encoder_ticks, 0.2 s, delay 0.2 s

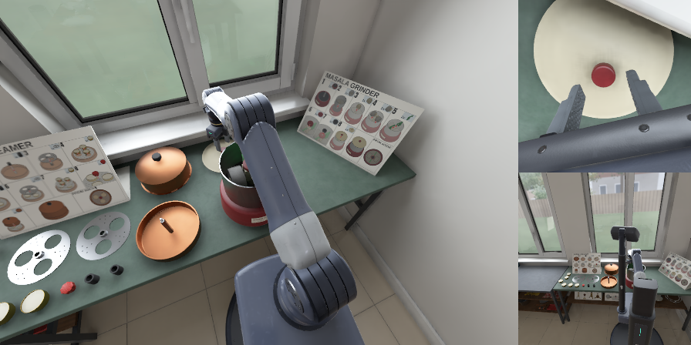R joints -12 66 41 0 73 146, 679 135 78, 0 0 -100, 72 -70 0, 52. Torso joints 421. Base. Camera 14 136 719, 59 -15 -80, -24 -97 0
1910,2801,2517,2050,2874,3714,52,421,0,0,2048

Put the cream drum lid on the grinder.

1909,2809,2520,2050,2861,3714,52,421,0,0,2048
